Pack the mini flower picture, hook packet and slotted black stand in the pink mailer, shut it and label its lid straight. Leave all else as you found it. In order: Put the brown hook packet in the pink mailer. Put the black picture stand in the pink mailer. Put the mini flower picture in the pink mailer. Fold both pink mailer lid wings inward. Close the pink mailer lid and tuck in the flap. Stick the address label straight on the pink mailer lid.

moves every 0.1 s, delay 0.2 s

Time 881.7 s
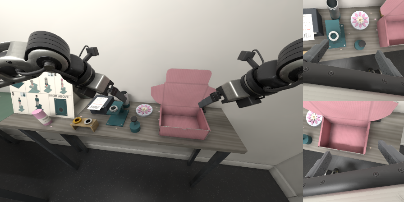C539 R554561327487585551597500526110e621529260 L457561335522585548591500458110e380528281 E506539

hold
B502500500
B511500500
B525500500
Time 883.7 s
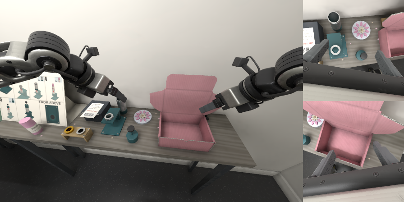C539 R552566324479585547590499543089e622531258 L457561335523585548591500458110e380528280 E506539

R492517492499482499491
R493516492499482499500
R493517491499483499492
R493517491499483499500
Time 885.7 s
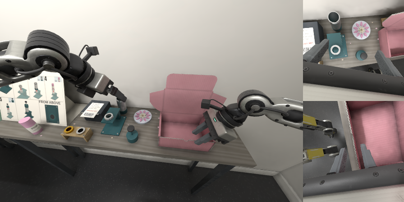C539 R540594310455589505510500599034e620540261 L457560335523585548591500458110e380528281 E506539

R499520500
R500511500
R500504500
hold
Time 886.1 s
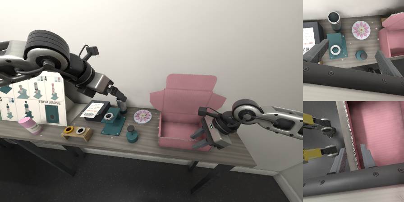C539 R540603310455589505510500599034e620543262 L457560335523585548591500458110e380528281 E506539

R500500500500500500466
hold
hold
hold
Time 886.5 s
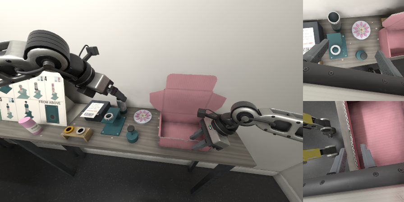C539 R540604310455589505510500599029e619543262 L457560335523585548591500458110e380528281 E506539

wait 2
R500500499
R500500497
R500500493
R501499488
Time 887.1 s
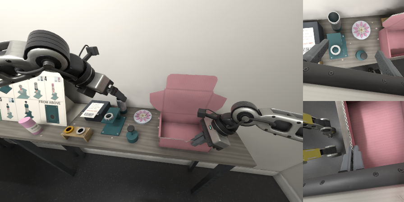C539 R540604309455589505510500599002e620543261 L457560335523585548591500458110e380528280 E506539

R501499483 L501500500
R501500482 L503502503501504499500
R501500482 L507505506501508499494
R501500486 L511508509501512498500
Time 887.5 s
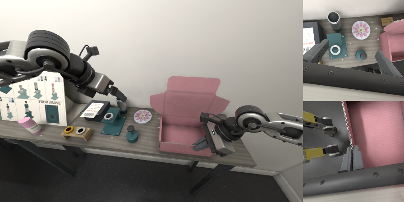C539 R540603304455589505510500599002e621543258 L458561335523584548590500457110e380528281 E506539

R501500492500500500521 L514511511502515497495
R500500496 L515512513502517497500
L516512512502517497496
L516511512502517497500
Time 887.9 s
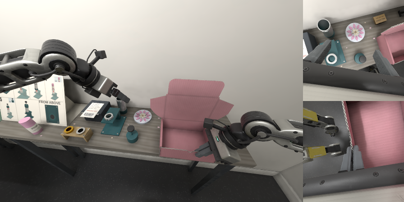C539 R541604299455589505510500599017e623542254 L463565340535582544580498440100e380531281 E506539

R500498500 L516511512502518497495
R500490500 L515511512502518497500
R501480501500500500505 L515512512502517497496
R508473503500500501500 L515512512502517497500e512506513
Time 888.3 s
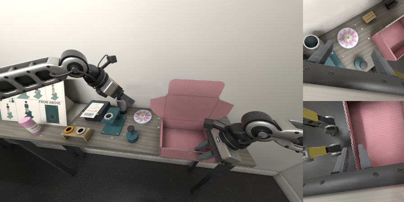C539 R541603298455589505510500599023e623542254 L470570345550580535561497420091e383534285 E506539

R517471506500501502511 L515511511502518497496
R530481510501502503500 L515511511503518497500
R541492514501502505510 L515512511503517497496
R546498516501503506500 L516512512502517497500
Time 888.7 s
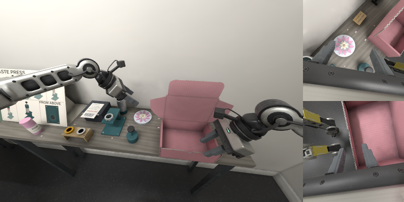C539 R546592300453588506512500599039e624539250 L476576350561576522537497407083e388538291 E506539

R546499516501503505511 L518515512502517498500
R546498516501503505500 L524521511502514498500
R546498517501503505510 L530527509501510498500
R545499519501503505500 L533529507501506499500
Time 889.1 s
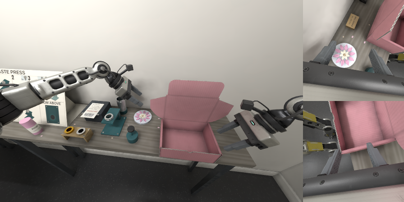C539 R566591308446584509516499599060e627537239 L484582356568573508512499401079e396544298 E506539

R542501523501503505506 L533529506501502500497
R536503531501503505500 L532529505
R529505538501503505500 L530528504
R519508544501503504500e492508539 L525522503
